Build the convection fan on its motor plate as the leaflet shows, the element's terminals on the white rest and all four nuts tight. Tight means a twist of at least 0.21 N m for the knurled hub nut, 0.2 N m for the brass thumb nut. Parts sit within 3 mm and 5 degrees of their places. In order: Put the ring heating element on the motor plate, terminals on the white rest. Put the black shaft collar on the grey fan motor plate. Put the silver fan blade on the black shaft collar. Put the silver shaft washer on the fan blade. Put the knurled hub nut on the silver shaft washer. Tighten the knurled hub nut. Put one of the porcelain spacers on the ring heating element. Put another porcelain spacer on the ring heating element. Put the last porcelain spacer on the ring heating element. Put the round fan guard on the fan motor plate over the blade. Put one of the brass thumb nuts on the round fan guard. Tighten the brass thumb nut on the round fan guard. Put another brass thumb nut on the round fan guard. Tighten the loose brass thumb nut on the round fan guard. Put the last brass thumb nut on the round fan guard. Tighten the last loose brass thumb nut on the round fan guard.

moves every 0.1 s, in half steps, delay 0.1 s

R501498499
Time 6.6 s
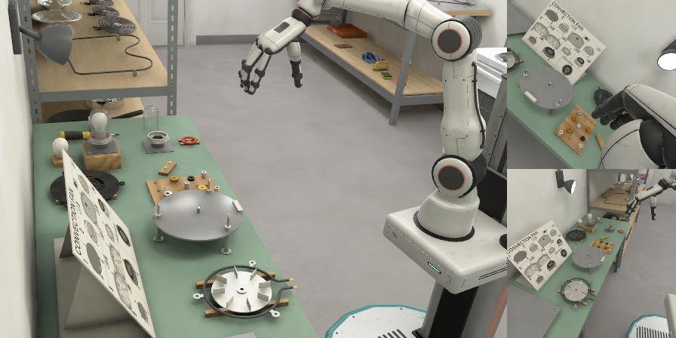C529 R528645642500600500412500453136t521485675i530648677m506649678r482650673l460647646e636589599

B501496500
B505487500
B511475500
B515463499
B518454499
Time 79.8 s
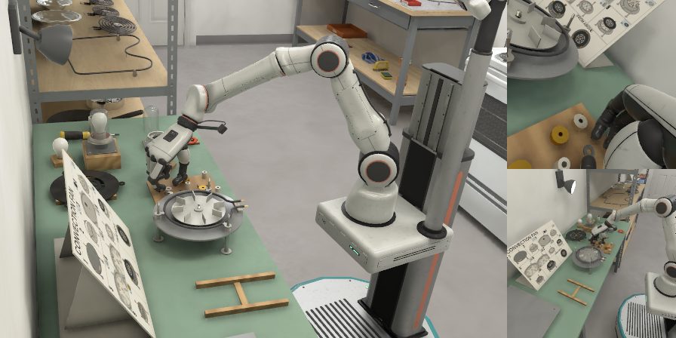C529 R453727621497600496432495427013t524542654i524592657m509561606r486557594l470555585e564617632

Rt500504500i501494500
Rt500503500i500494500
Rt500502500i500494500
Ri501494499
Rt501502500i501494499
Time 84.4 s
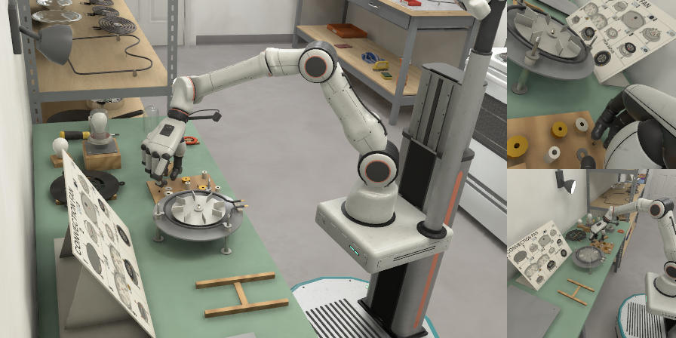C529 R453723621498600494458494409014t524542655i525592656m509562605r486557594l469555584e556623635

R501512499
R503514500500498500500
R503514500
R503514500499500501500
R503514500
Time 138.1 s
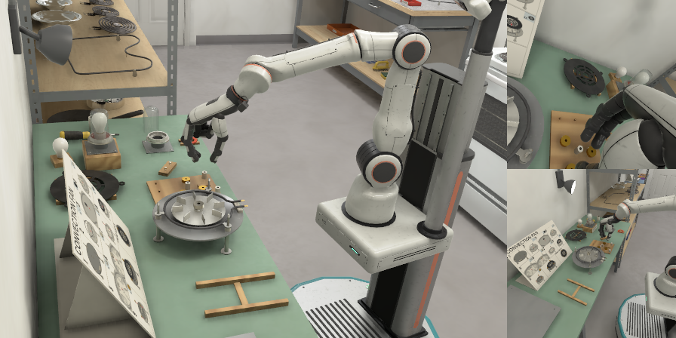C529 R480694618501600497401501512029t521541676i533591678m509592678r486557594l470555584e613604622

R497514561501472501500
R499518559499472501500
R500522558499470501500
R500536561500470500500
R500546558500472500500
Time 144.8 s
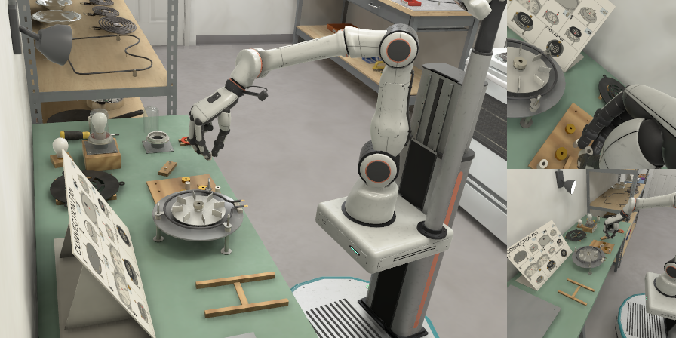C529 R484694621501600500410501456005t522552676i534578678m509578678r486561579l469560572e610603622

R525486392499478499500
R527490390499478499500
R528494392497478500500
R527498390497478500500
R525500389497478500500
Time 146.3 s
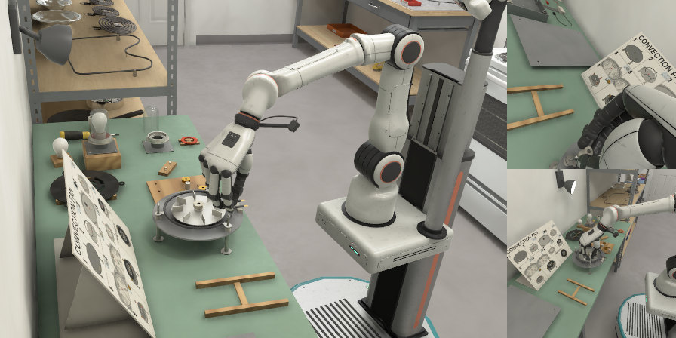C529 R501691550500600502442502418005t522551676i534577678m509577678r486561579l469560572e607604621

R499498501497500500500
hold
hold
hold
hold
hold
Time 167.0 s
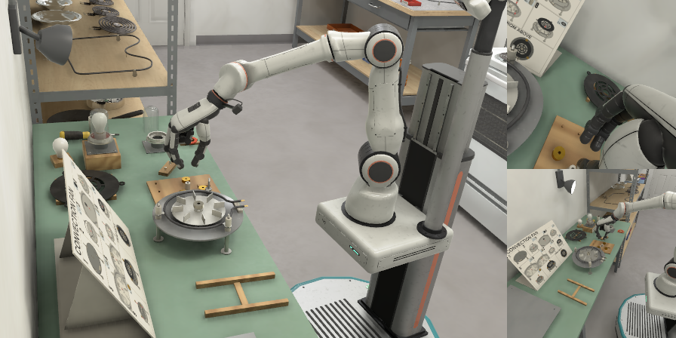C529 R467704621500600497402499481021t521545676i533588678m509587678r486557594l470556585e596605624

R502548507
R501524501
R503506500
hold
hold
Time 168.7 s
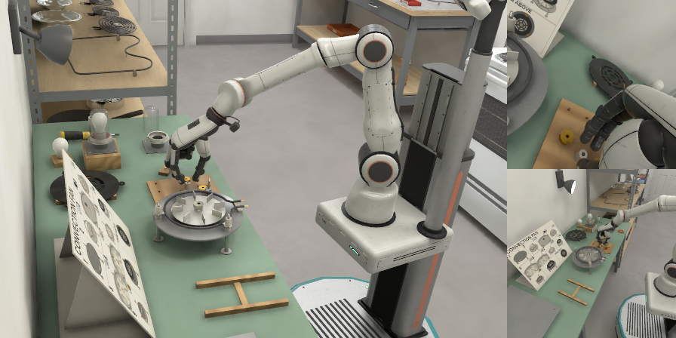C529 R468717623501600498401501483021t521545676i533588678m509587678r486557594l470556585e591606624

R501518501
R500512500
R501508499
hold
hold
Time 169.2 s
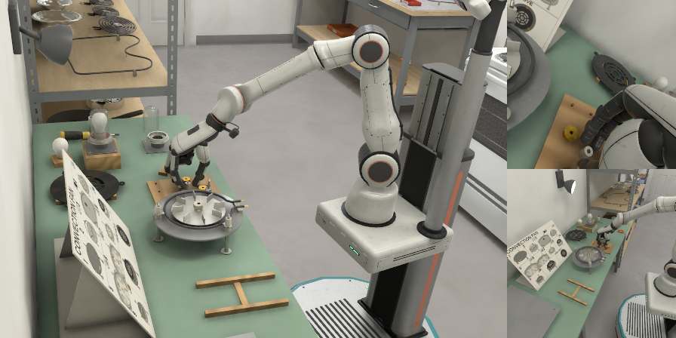C529 R468721623501600498401501483021t521545676i533588678m509587678r486557594l470556585e588606625

hold
Rt500504501i500494500m500494500
hold
Rt500505500i500494500m500494500
Rt500506500i500494500m500494500
Rt500506500i500494500m500494500
Rt500501499i500493499m500497499
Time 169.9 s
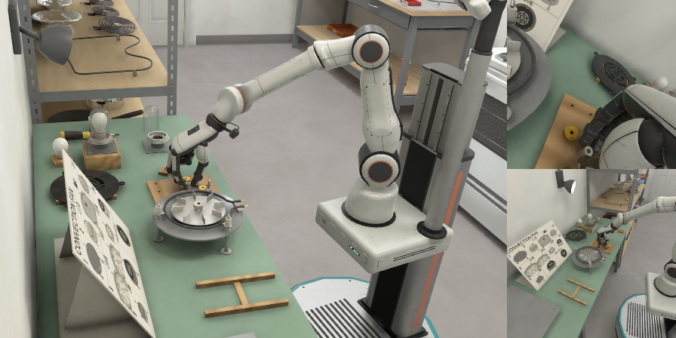C529 R468721623501600498401501483007t521551677i534580679m509579679r486557594l470556585e588606625

Rt501505498i500498499l500500499
Rt501509496i499497498m499497497r500500497l500500497
Rt502513496i499497498m499496498r500500496l501500496
Rr500500496l501501496
R501494501t501510497i499495498r500500496l501501496
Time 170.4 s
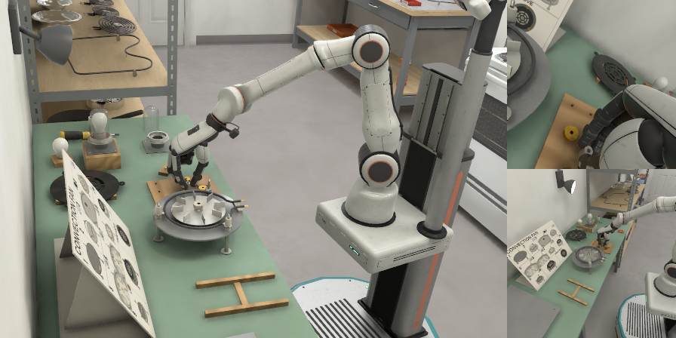C529 R468721623501600498401501483004t521553676i534579678m509578678r486557590l470556581e588606625

R501490501t501509498i498494498m500495498r500501496l501501496
R500484500r500501496
R501478499r500501496l500501497
R501474499
R501474501r500501496l500501497
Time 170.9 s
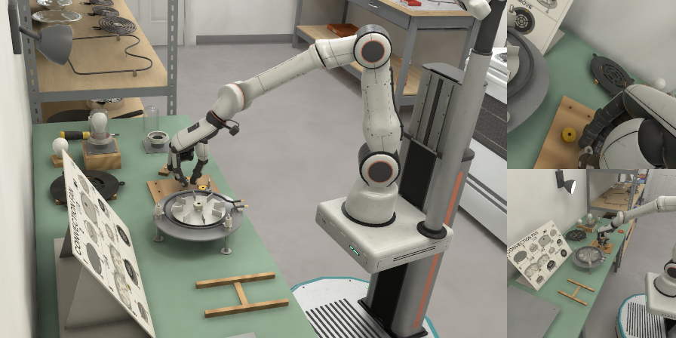C529 R468718623501600498401501483004t521553677i533579678m509578678r486558585l470557577e590606624

R501482501
R501492501m500496498r500501497l500501497
hold
Rr499502498l500501499
hold
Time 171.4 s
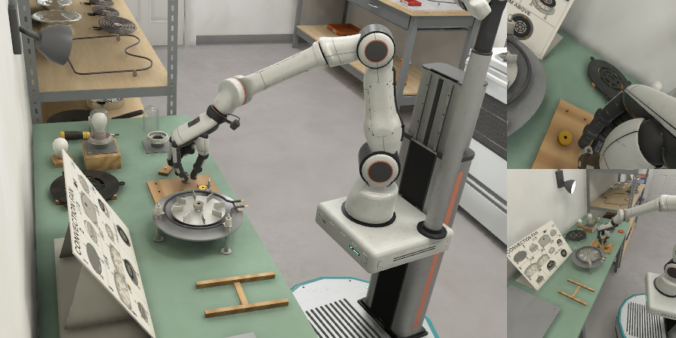C529 R468715623501600498401501483004t521553677i533579678m509578678r486559580l469559572e592605624

R501484499
R503460497
R507434490500496500500
R514418480499488501500
R523418464499480501500
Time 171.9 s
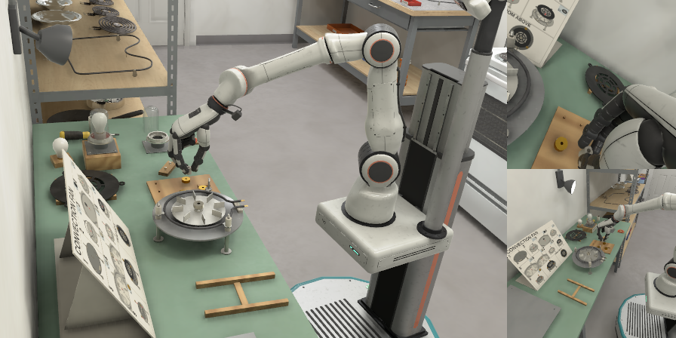C529 R469705622500600498402500481004t521553677i533579678m509578678r486560579l469560572e595605624

R534434447499474501500
R541452434499468501500
R543474431497464500500
R541488431497464500500
R538496437497468500500
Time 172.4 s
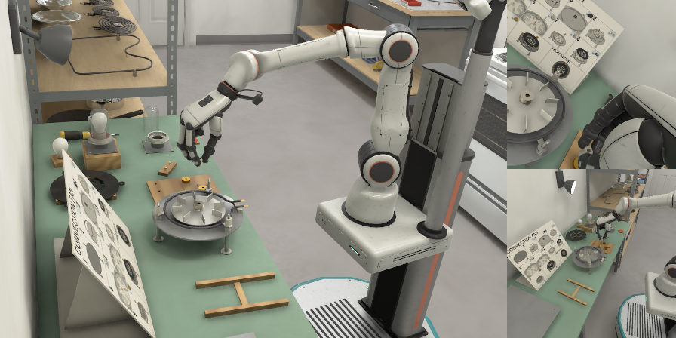C529 R479691604498600498412498452004t521553677i533579678m509578678r486560579l469560572e607604622

R534498444496472499500
R527500457496478499500
R518500473496486499500
R508500488
R503500497499498499500
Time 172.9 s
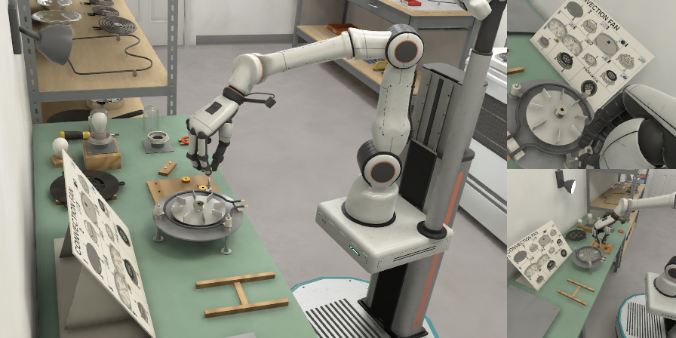C529 R485691594499600496422497438004t521553677i533579678m509578678r486560579l469560572e609604622

hold
hold
R500504503
R500508503
R501510501
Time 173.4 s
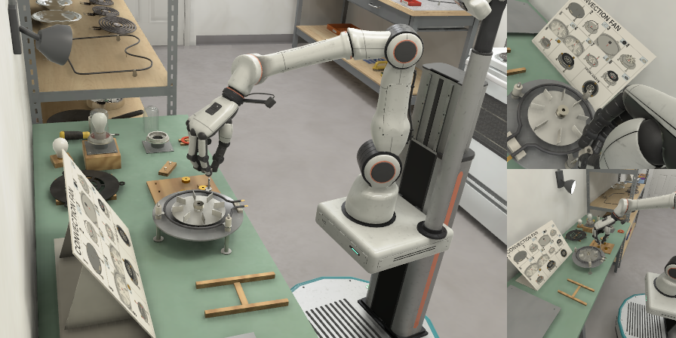C529 R485691594499600496422497437004t521553677i533579678m509578678r486560579l469560572e608604622

R501508501
R501506501
R501506501
R501506501
R501504501
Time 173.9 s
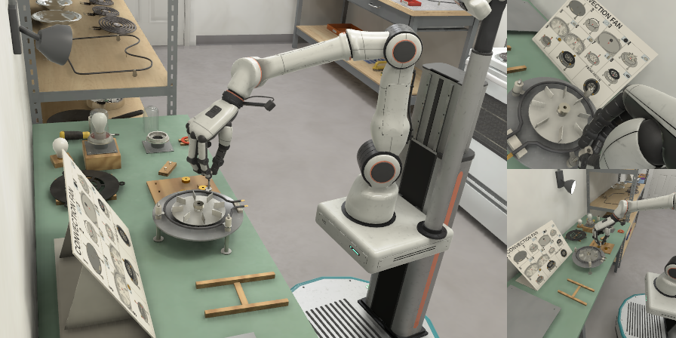C529 R485694595499600496422497438004t521553677i533579678m509578678r486560579l469560572e608604622

R501504501
R501506499
hold
R500500500
hold
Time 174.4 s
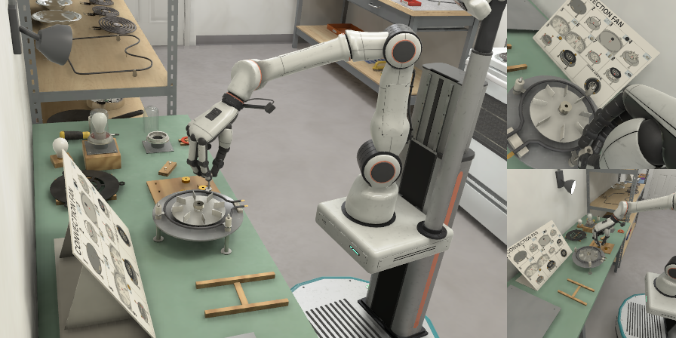C529 R485695595499600496422497438004t521553677i533579678m509578678r486560579l469560572e607604622

hold
R501512501
R501524501
R501528501
R501524501
R501518499
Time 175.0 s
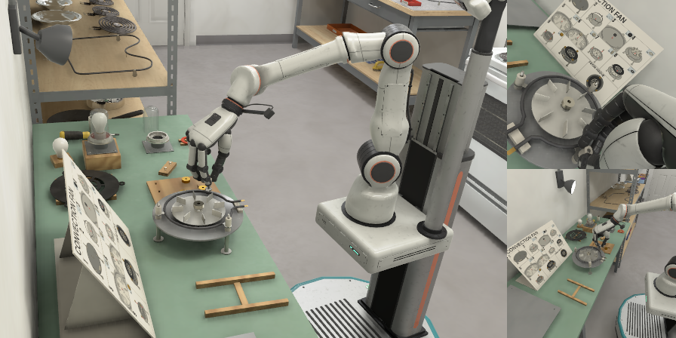C529 R485700595499600496422497438004t521553677i533579678m509578678r486560579l469560572e606604622

R501510499
R500504500
hold
R501500501
hold
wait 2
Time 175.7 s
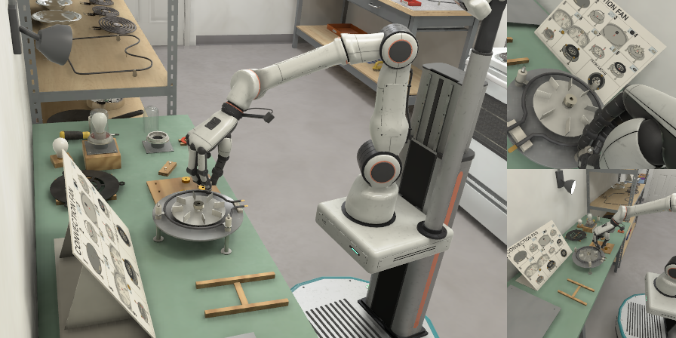C529 R485702595499600496422497438006t521552676i533579678m509578678r486560579l469560572e605604622

Rt501505498i499497499m500498499
Rt500499500i500499500m500499500
Ri500501500m500501500
Rt500499500i500502500m500502500
Rt500498500i500503500m500503500
Rt500497500i500503500m500503500
Rt500492500i500509500m500510500r500500504l501498504
Rt501492500i500510500m500511500r500498505l500498504
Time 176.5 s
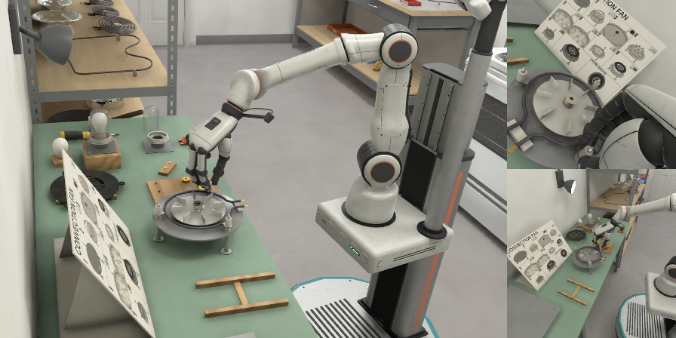C529 R485702595499600496422497438015t521547677i534584678m509584678r486560580l469559573e605604622

Rm500508500r500498510l501497508
Rl500499505
Rl500500504
Rr500500503l501500502
Rr500500503l501500502
Rl501500502
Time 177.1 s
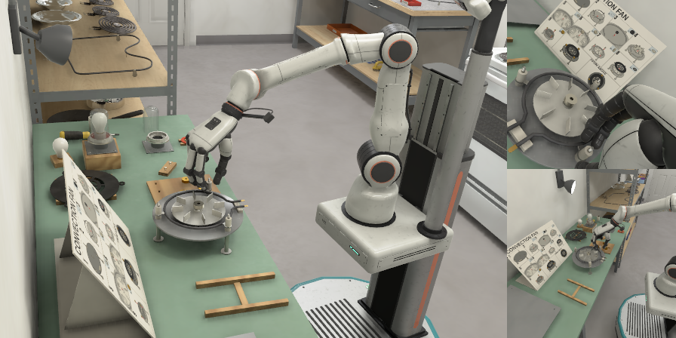C529 R485702595499600496422497438029t521541677i534592678m509591678r486558591l469557581e605604622

R501492501r500499502l500500502
R501482501l500499502
R500462500
R500442500l501499501
R501446501
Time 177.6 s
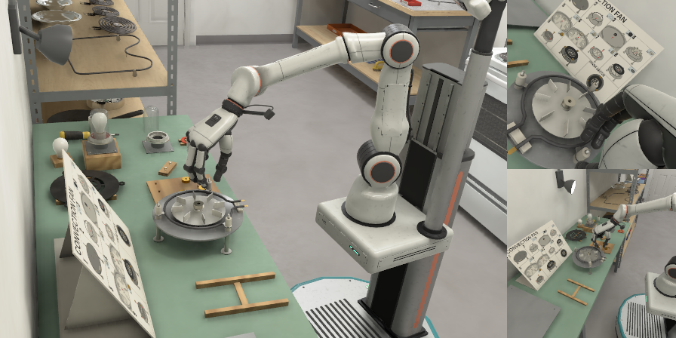C529 R485698595499600496422497438029t521541677i534592678m509591678r486557594l469556584e606604622

R501472501
hold
hold
hold
Rt500499500i500503500m500499500
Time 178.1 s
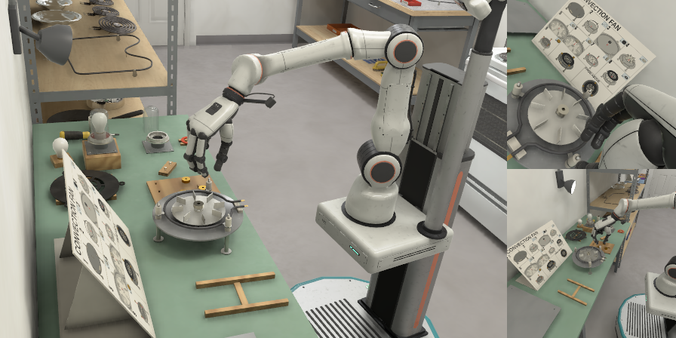C529 R485691595499600496422497438029t521541677i534592678m509592678r486557594l470555585e609604622

Rt500487502i499517503m499489492
Rt500467503i495533503m498474467
Rt500454500i494541500m499472445
Rt501463498i491535496m501485443
Rt500474496i492523495m501496468
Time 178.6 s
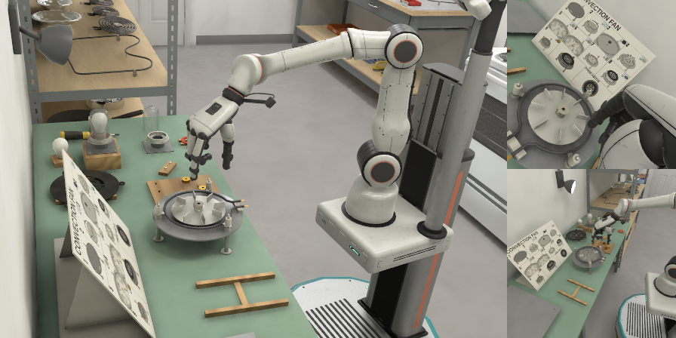C529 R485691595499600496422497438073t521502679i528632681m508562631r486557594l470555585e608604622

Rt500488497m501499488
Rm500501494
Rm500501495
R490500502500502500500t500508501i500494501
R472500506500508500500t500514501i500489501
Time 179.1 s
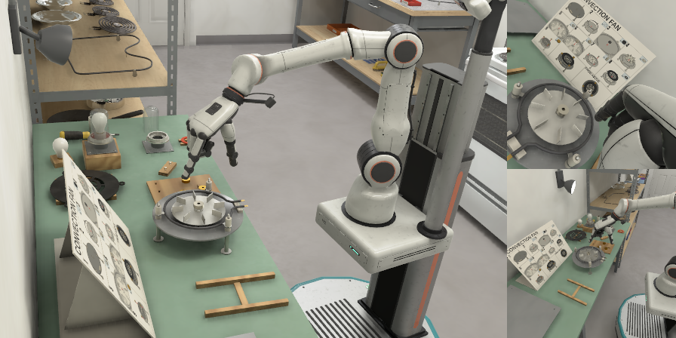C529 R485691595499600496422497438095t522487676i522645677m508562606r486557594l470555585e608604622

R449500513501514499500t500515501i500488501
R430498516501518499500t500512500i500491499
R414498521503520500500t500506500i500491499
R406500524503522500500t500506500i500496500
R403500521501524501500t500505500i500495500
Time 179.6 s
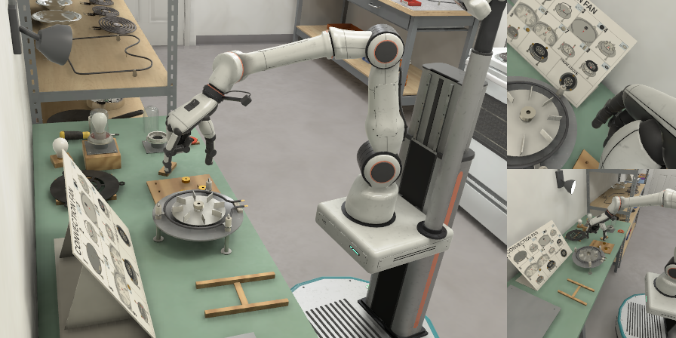C529 R465691599501600497412499452069t522505677i522628678m508562605r486557594l470555585e591605622

R402498522503526503500t500508500i500493500m500500499r500500499l500500499
R400500524503526503500t500501500i500498500m501500500r500501500l500501500
R402502522503524503500i499500500r500501500l501500500
R403506521503524503500i500502500m500500501l500500501
R403510521503524503500
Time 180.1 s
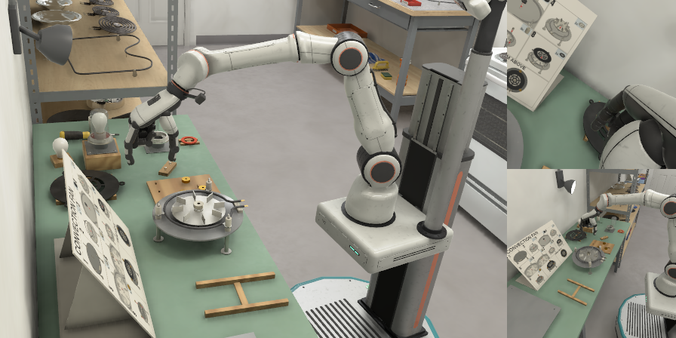C529 R440692605502600498404501471063t522508677i521624678m509562605r486558594l470556585e574611622

R403518524503524503500
R404526522503524503500r500499500
R410536519503524503500
R421548516501520501500
R438556513501516501500
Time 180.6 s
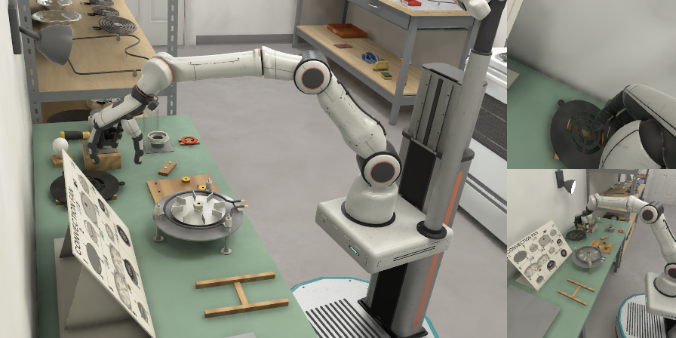C529 R415699611504600499400504493064t522508677i522625678m509562606r486557594l469555585e551626621

R456560511503512503500
R475554506
R490544502502502504500
R497530500
R501512499
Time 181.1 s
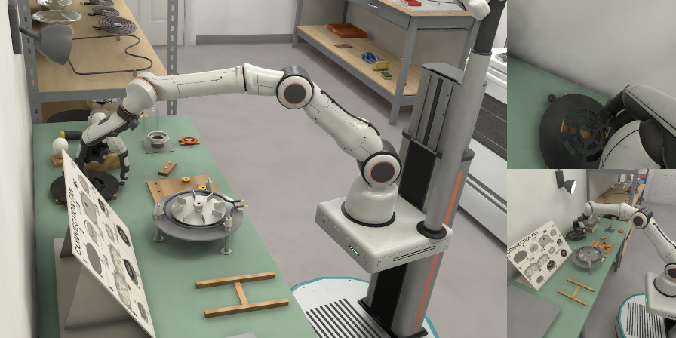C529 R406714613504600499400504500064t522508677i522625678m509562606r486557594l469555585e540638621

hold
hold
hold
R501508499
R503518500
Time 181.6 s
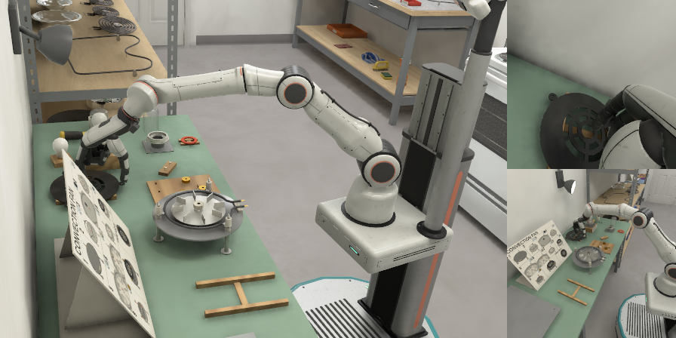C529 R406715613503600500400503500064t522508677i522625678m509562606r486557594l469555585e540638621

R504524498500502500500
R503522500
R501518499
R503514500
R503510500500500503500
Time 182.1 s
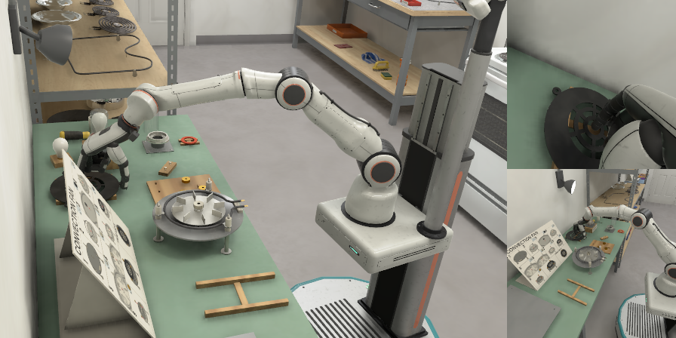C529 R406722613503600499400503501064t522508677i522625678m509562606r486557594l469555585e539639620

R503508500
R503504500
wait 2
R503496500
R503494500
R504492501
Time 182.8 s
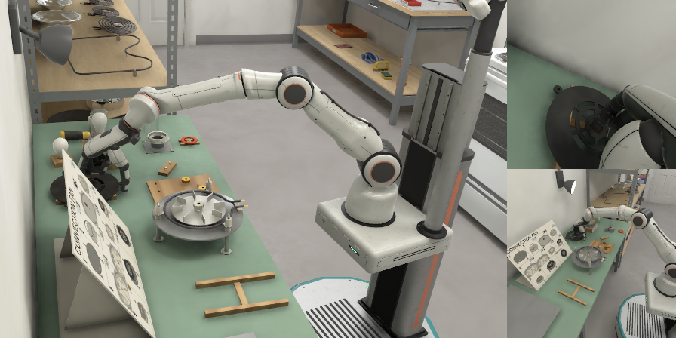C529 R406723613502600500400502501064t522508677i522625678m509562606r486557594l469555585e540638620

R509494503
R514496505
R517496505
R518494504
R518494504
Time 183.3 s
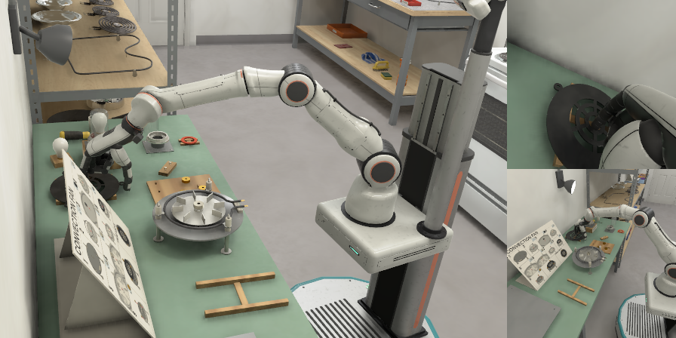C529 R409722614502600500400502501065t522508677i522626678m509562606r486557594l469555585e542635621

R517496505
R517496505i499498500
R511502503
R501506499
R497512497i500498500
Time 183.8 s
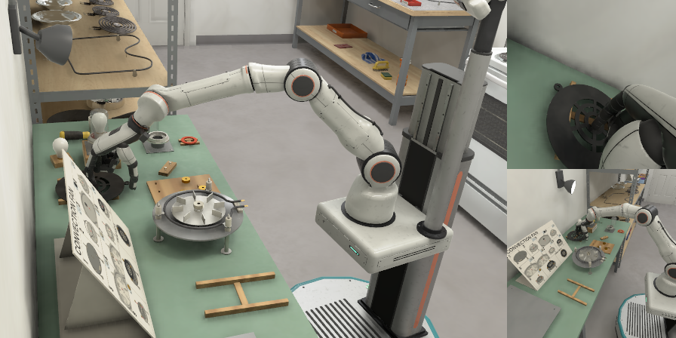C529 R412722615502600500400502501064t522508677i521625678m509562606r486557594l469555585e545632621

R497510497
R499504499
hold
R501500499
Ri501501501
Rt500503500i501499500
Rt500508500i501500500
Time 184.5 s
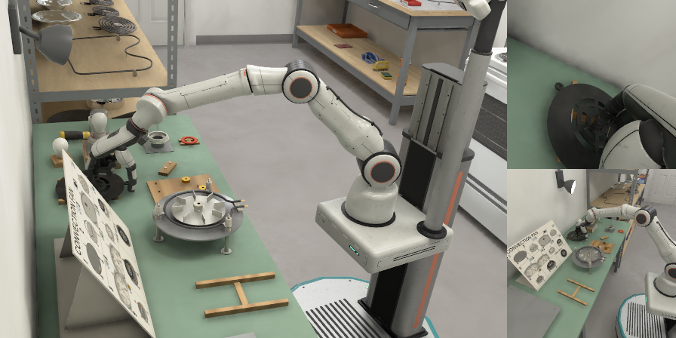C529 R411724614502600500400502501063t522508677i521622678m509562606r486557594l469555585e543634621

Rt499512500i500501500
Rt499511500i500502500
Rt500501500i501495500m500500499r500500499l501500499
Rt501503500i501488500m500500496r500501496l501501496
Rt501510499i501482499m500499495r500500496
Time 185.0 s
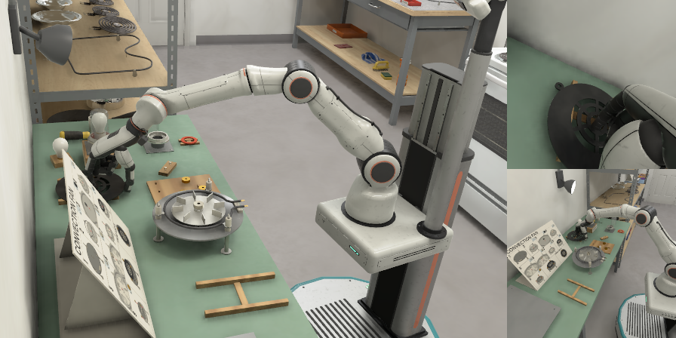C529 R411724614502600500400502501051t521518677i522621678m509562605r486557593l470555584e543634621

Rt501513499i501484499m500500495r500500496l501501496
Rt501519498i501481498m500500495r500500496l501501496
Ri501481498m500500496r500500496
Ri501480498m500500496r500501496l500501497
Rm500500496r500501496l500501497
